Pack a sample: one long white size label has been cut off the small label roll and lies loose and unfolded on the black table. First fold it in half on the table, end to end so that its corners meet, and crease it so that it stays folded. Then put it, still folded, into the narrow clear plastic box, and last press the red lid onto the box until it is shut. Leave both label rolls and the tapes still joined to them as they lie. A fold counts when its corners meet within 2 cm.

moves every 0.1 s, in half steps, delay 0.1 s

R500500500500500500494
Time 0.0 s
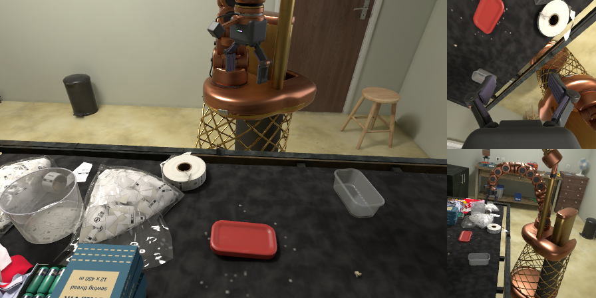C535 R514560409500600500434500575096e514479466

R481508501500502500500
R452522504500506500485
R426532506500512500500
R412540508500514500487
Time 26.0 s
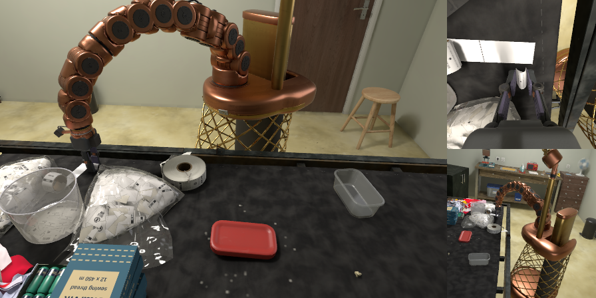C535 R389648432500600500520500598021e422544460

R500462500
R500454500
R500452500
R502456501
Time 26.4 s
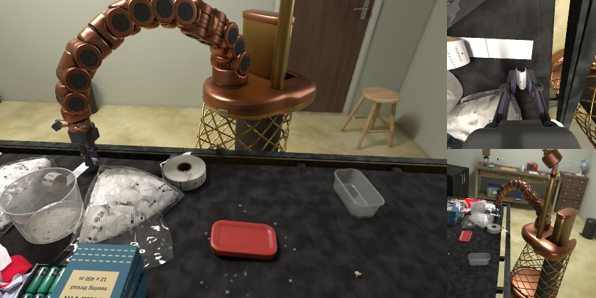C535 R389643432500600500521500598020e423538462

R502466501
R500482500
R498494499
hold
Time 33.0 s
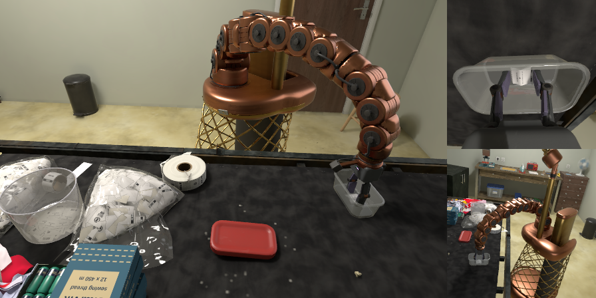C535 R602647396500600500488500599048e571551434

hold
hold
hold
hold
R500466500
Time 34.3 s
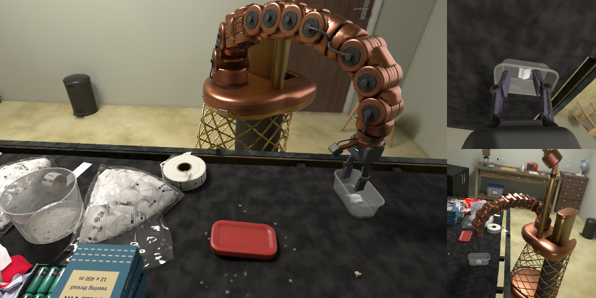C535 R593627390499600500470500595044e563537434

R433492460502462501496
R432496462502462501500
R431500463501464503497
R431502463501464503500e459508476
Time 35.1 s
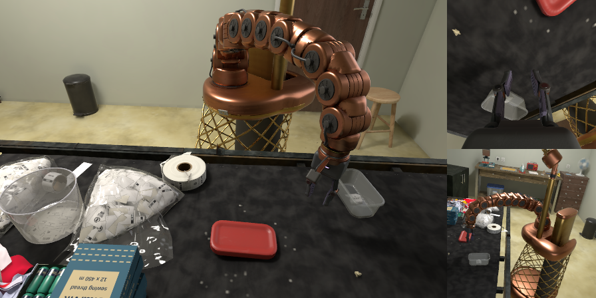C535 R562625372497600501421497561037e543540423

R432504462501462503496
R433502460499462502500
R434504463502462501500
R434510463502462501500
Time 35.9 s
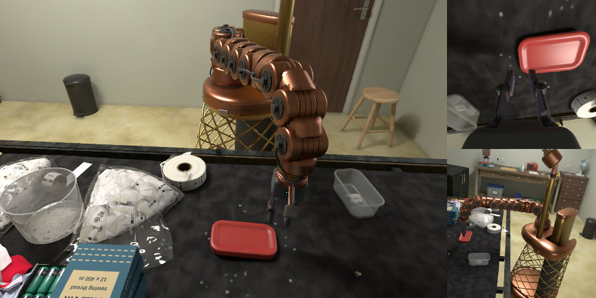C535 R534629357494600501401494511027e523555413

R489504494
hold
R500502500
hold
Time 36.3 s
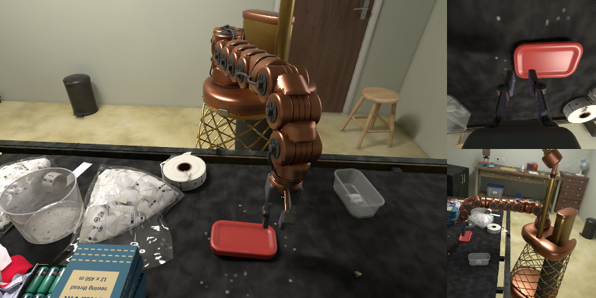C535 R532630356494600501400494506027e522557411

hold
R506524501
R512546502
R514552503
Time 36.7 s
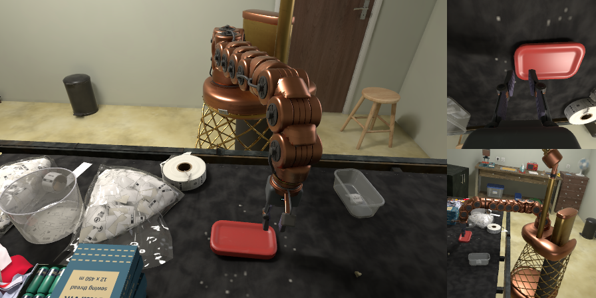C535 R533634355494600500400494506027e523558411

R510542503
R505532503
R502524501
R498520499
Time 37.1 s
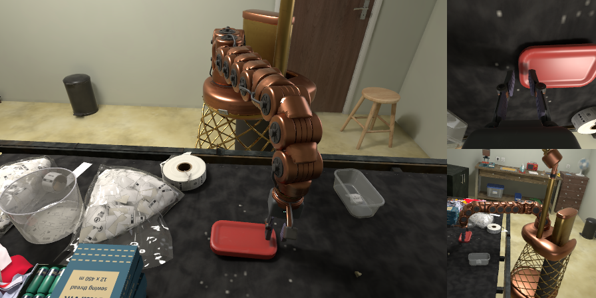C535 R535642356494600501400494506027e524565411

R498520499
R500512500
hold
hold
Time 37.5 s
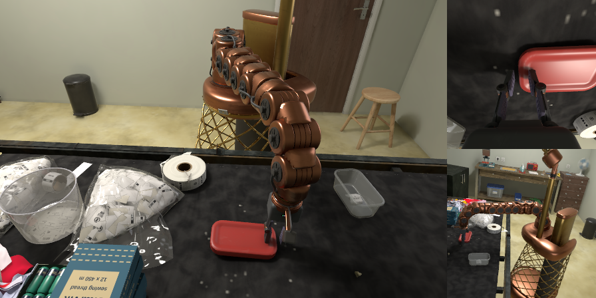C535 R535645356493600500400493506027e524567411

R500504500501500498479
hold
R500506500
hold
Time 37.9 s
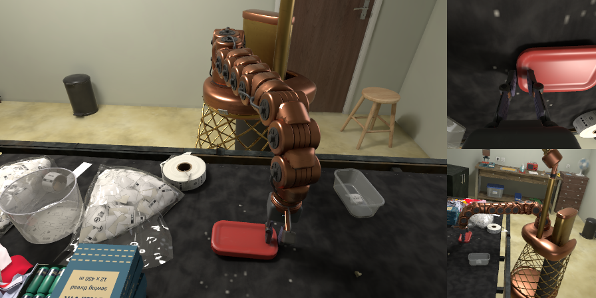C535 R534645356494600501400494506021e524568411

hold
hold
hold
hold
R499500502
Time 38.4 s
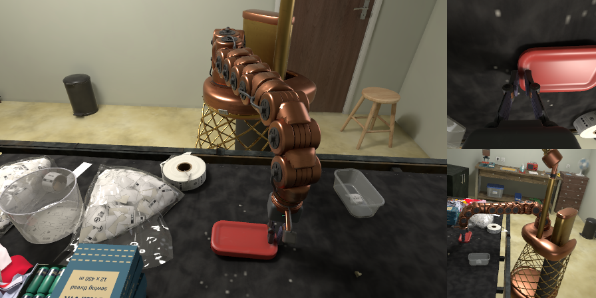C535 R535645356494600501400494506011e524568411

R499490502
R501474503
R504458502
R507446504
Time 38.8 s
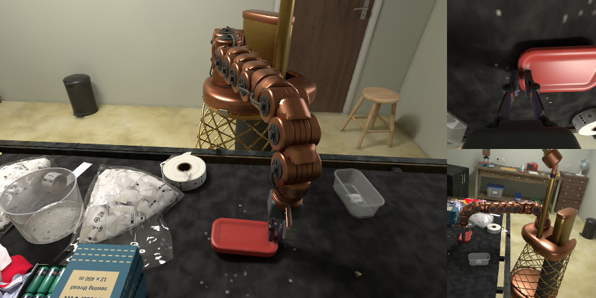C535 R535642356494600501400494506011e524565411

R509436505
R508434506
R508442506
R507460504
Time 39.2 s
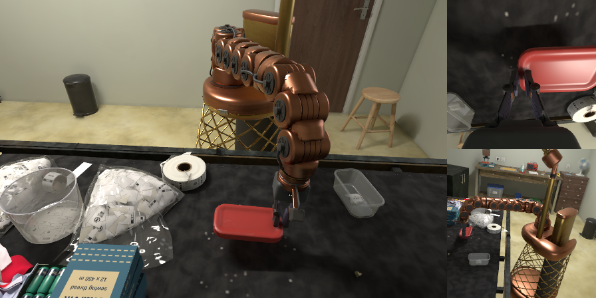C535 R537629357494600500400494506011e525556412

R504482502
hold
hold
hold
hold
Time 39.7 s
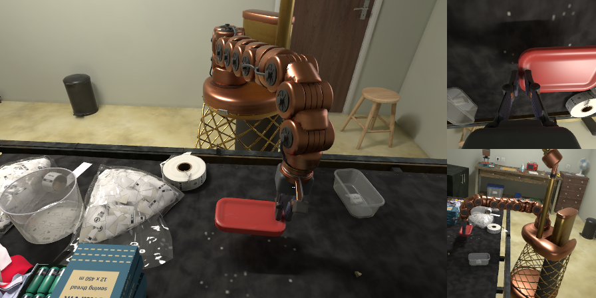C535 R537625358494600501400494506011e525553413

R498498499e507486504
Re512478502
hold
R500500500e512486502
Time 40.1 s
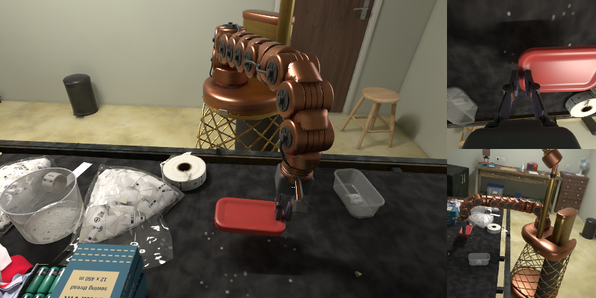C535 R537625357494600501400494506011e526551413

R507498508499494502500e520472509
R524490524498480504500e530452520
R534482534498470504500e531444530
R539482541500466504500e536448535
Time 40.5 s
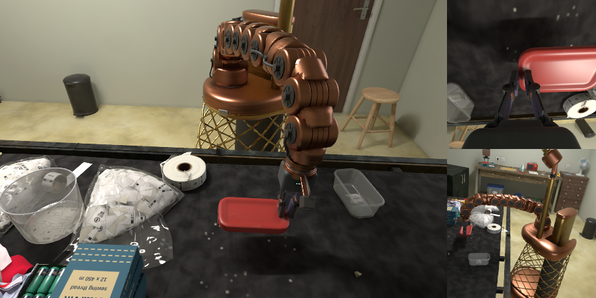C535 R539624359493600500400493500011e530545415

R537482540500464504500
R541482542500464504500
R539482537498466504500
R539486541501466503500
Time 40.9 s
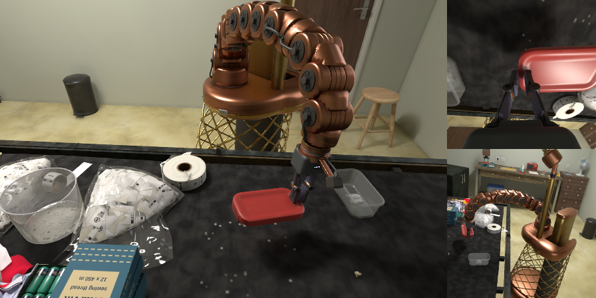C535 R548621368491599496404490474011e538534422

R540486540501464503500
R539488541500464504500
R541494542498464504500
R541494542496464503500
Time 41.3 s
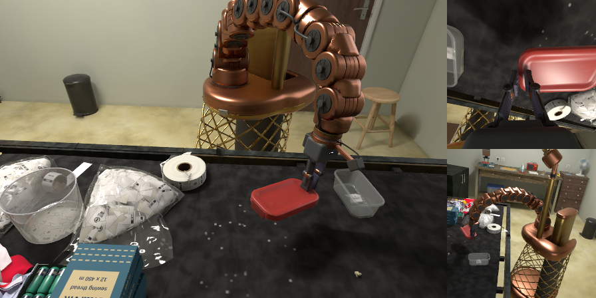C535 R558618378489599493416487447011e546527430

R542494540496464503500
R542498540498466504500
R542498540497466501500
R543496543497464501500
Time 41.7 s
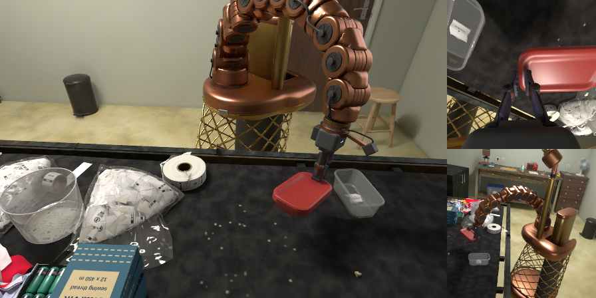C535 R567617386490599487434484427011e554523440

R540500544498464504500
R542500540496464503500
R544498541496466503500
R542498540496466503500
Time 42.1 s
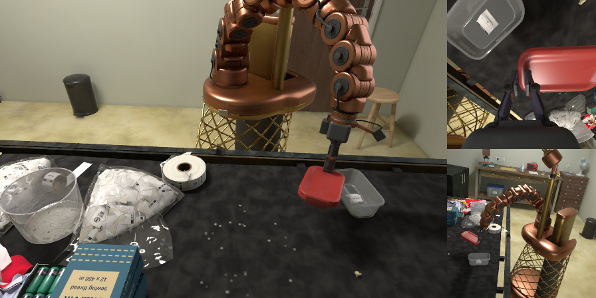C535 R576617395492598482456481412011e562519450

R544500541499464502500
R538504543499464502500
R541508542497466501500
R545510542497470501500
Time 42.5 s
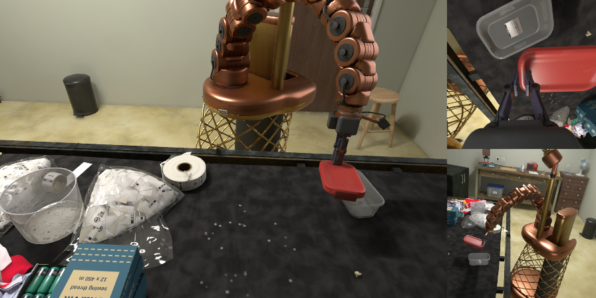C535 R584618403495598480478479405011e569517458

R544516544499472502500
R544522546500472500500
R543524543500474500500
R538522539500478500500
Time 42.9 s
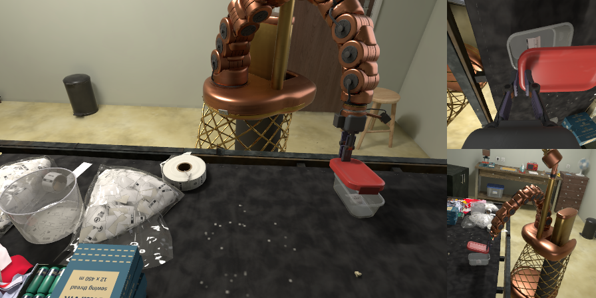C535 R595622414500598478502478402011e575518465

R528516528501484498500
R515508515501492498500
hold
R499500502
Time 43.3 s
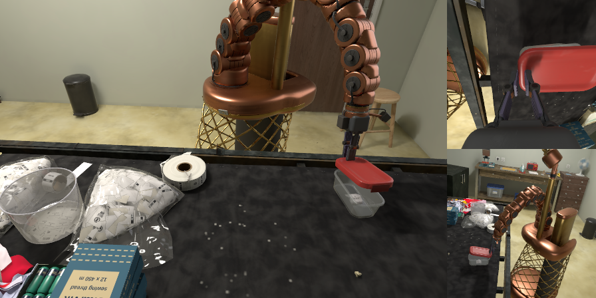C535 R600625418503598478511478403011e579519468

hold
hold
hold
R496512503498500499500
R494522503
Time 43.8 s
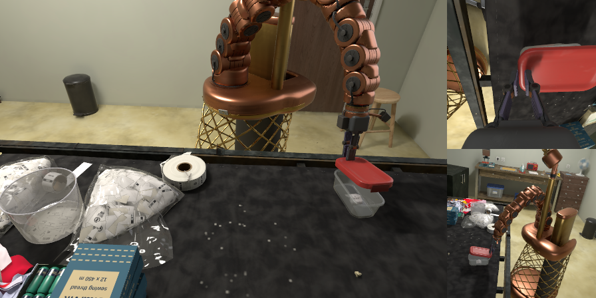C535 R600625419503598478511478403011e579519468

R495526502
R499522497
R502516496
R501508494
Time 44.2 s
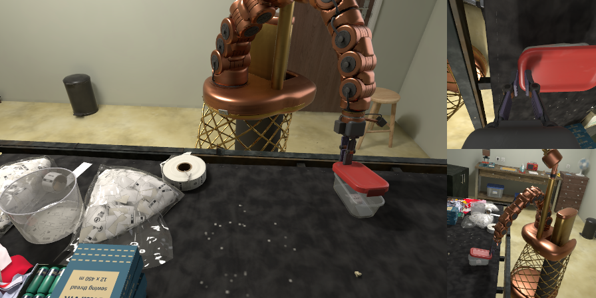C535 R599630419503597478511478403011e579522467

R501502489502500501500
R500500487504500500500
R500500491511500501500
R499502493515500501500
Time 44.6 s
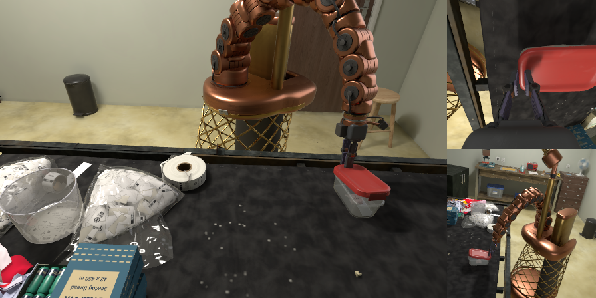C535 R600631417502598479511479403011e579524464

R502500492520500501500
R501500494520500501500
R499502493519500503500
R500504496517500502515
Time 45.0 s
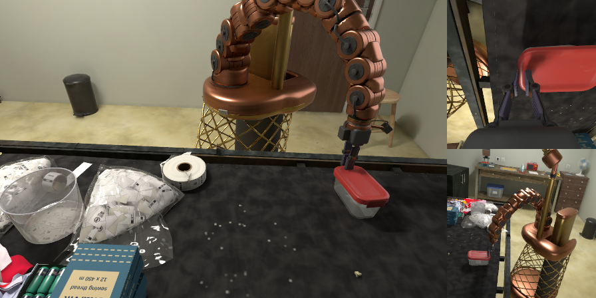C535 R600631415501600491511491401011e576526456

hold
R501498498503500499500
hold
hold
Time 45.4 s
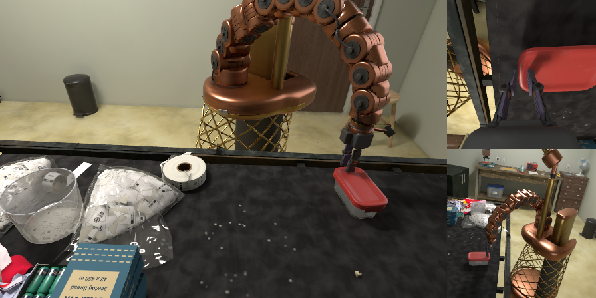C535 R600632415500600500511500401025e575528451

hold
hold
R499484493
R500472482
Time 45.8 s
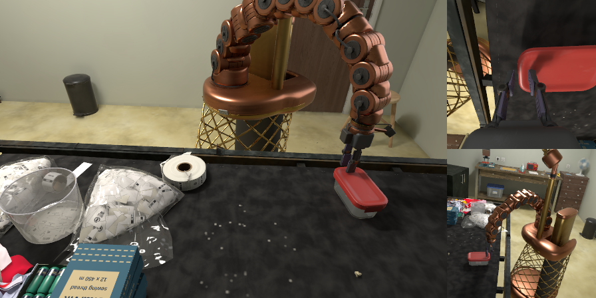C535 R600632414500600500511500401026e575528451

R503480461
R506496442
R508504430
R505506435
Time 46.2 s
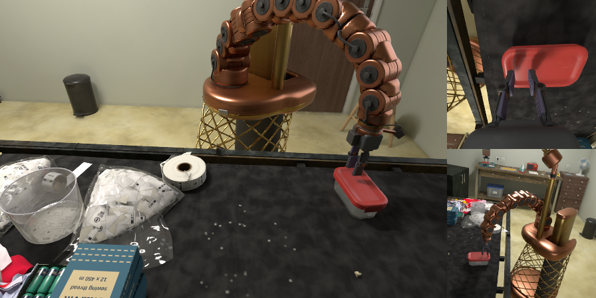C535 R601628405500600501511501401026e573529446

R504510450
R503516470
R501516485
R499520497
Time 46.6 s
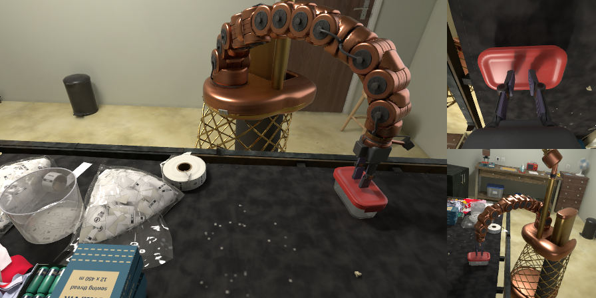C535 R602630395500600500511500401026e571538437

R501516503
hold
hold
R500512500
R500518500
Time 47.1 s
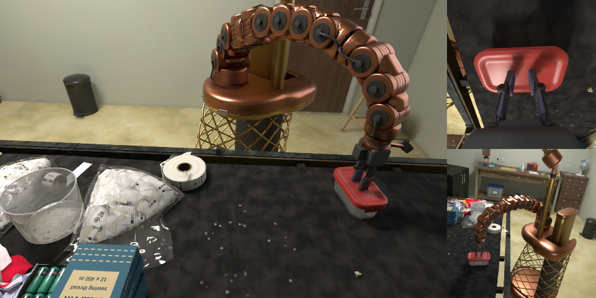C535 R602632395500600500511500401026e571539436

R499524502
R499528502
R499530502
hold
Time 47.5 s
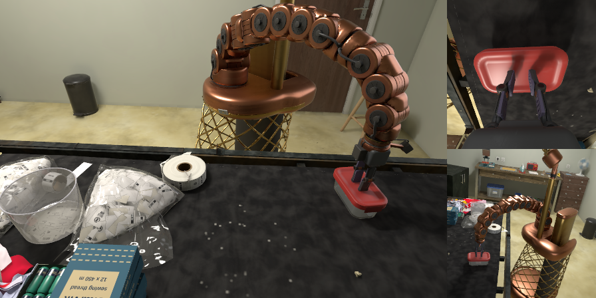C535 R602633395500600500511500401027e571540436

R499522502
R499516502
R499510502
R499506502
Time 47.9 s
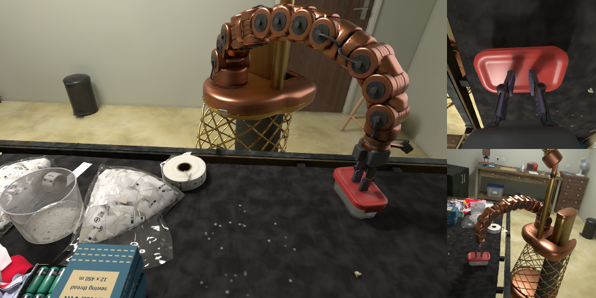C535 R602633395500600500511500401027e571540436

hold
R500506500500500500497
R500506500500500500490
R500506500500500500490
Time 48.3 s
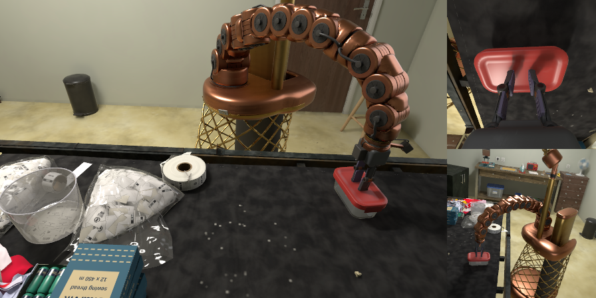C535 R602633395500600500511500401026e571539436

R499506502500500500504
hold
hold
hold
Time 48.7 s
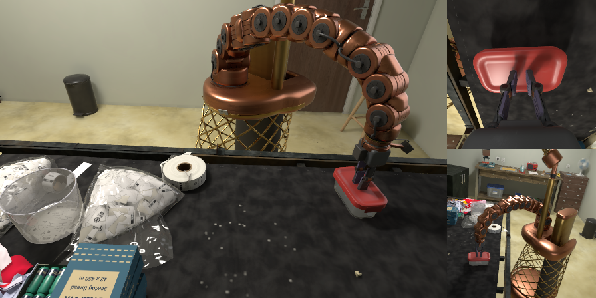C535 R602633395500600500511500401019e571539436

hold
R501494503
R499480502500500500503
R498460504
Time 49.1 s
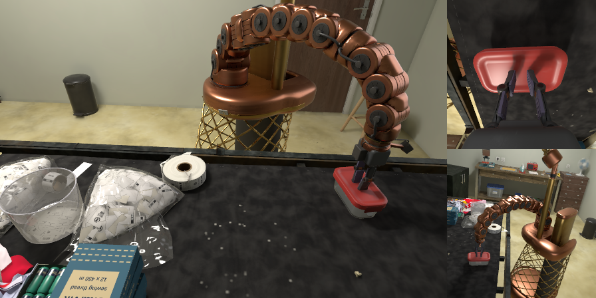C535 R602632395500600500511500401025e571539436

R496448507500500500523
R490438515
R483430523500500500537
R480426528
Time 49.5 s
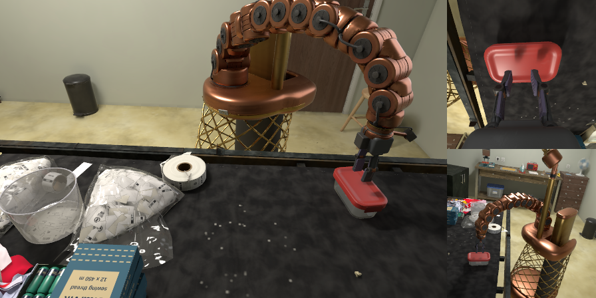C535 R601622396500600500511500401040e570531440

R482432529502500501532
R485444524
R489458517
R494474511
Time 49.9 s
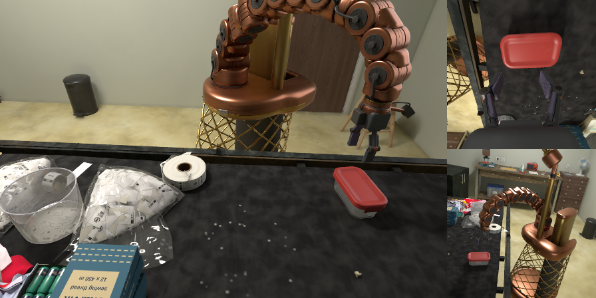C535 R597608402501600500511500401075e568518447

R498492504
hold
hold
hold
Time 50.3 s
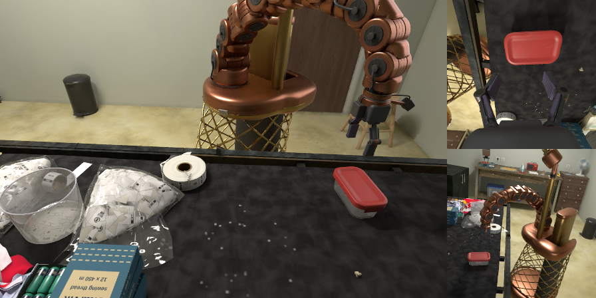C535 R596605403500600500511500401080e567515448

hold
hold
hold
hold
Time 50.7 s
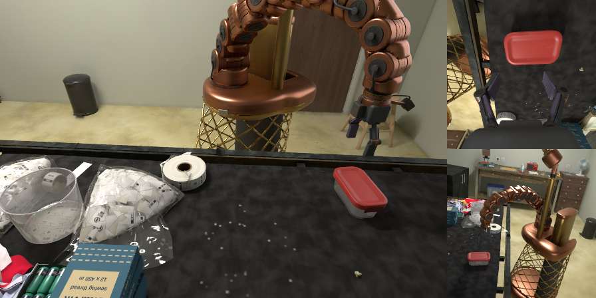C535 R596605403500600500511500401080e567516448

hold
hold
hold
hold
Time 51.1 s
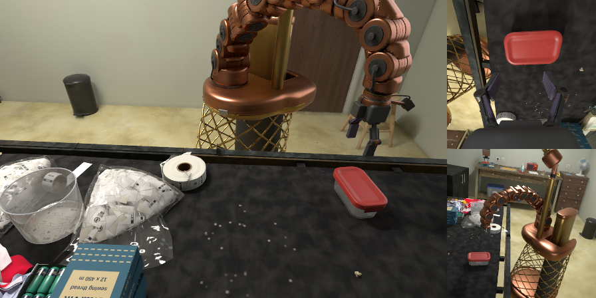C535 R596605403500600500511500401080e567516448

done
